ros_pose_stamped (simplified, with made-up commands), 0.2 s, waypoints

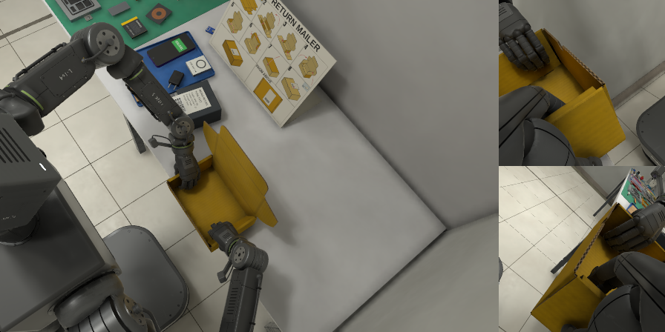R 355 -141 781, -1 4 -100, 0 100 4, 23, tips 14 23 102, 18 57 104, 3 59 104, -11 57 102, -23 59 92. L 368 80 770, -26 3 -97, 12 99 0, 16, tips 12 -25 105, 17 -54 105, 4 -53 105, -11 -54 102, -23 -56 92. Base. Camera 199 -292 1934, 30 23 -93, 79 -60 11
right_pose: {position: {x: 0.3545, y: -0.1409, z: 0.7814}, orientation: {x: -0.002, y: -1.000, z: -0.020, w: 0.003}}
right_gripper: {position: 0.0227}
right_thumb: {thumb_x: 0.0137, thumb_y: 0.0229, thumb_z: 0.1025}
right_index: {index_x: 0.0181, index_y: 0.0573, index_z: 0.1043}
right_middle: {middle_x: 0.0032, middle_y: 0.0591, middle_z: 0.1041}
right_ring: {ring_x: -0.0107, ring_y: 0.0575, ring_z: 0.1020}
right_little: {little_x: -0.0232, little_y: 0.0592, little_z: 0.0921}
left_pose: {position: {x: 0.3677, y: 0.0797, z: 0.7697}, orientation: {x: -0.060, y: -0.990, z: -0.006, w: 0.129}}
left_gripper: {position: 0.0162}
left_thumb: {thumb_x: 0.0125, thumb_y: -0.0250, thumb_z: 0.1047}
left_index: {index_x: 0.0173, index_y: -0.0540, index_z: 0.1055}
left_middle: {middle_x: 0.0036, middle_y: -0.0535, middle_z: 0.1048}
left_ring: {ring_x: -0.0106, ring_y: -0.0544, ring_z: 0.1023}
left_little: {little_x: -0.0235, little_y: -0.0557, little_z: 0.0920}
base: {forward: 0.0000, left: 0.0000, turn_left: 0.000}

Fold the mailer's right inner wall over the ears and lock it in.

right_pose: {position: {x: 0.3570, y: -0.1443, z: 0.7765}, orientation: {x: 0.022, y: -0.998, z: -0.064, w: 0.003}}
right_gripper: {position: 0.0063}
right_thumb: {thumb_x: 0.0132, thumb_y: 0.0359, thumb_z: 0.1000}
right_index: {index_x: 0.0171, index_y: 0.0479, index_z: 0.1024}
right_middle: {middle_x: 0.0032, middle_y: 0.0553, middle_z: 0.1036}
right_ring: {ring_x: -0.0107, ring_y: 0.0555, ring_z: 0.1020}
right_little: {little_x: -0.0232, little_y: 0.0569, little_z: 0.0921}
left_pose: {position: {x: 0.3646, y: 0.0793, z: 0.7619}, orientation: {x: -0.061, y: -0.987, z: -0.006, w: 0.150}}
left_gripper: {position: 0.0169}
left_thumb: {thumb_x: 0.0123, thumb_y: -0.0243, thumb_z: 0.1049}
left_index: {index_x: 0.0173, index_y: -0.0542, index_z: 0.1055}
left_ring: {ring_x: -0.0106, ring_y: -0.0545, ring_z: 0.1023}
left_little: {little_x: -0.0234, little_y: -0.0557, little_z: 0.0920}
base: {forward: 0.0001, left: 0.0006, turn_left: 0.001}
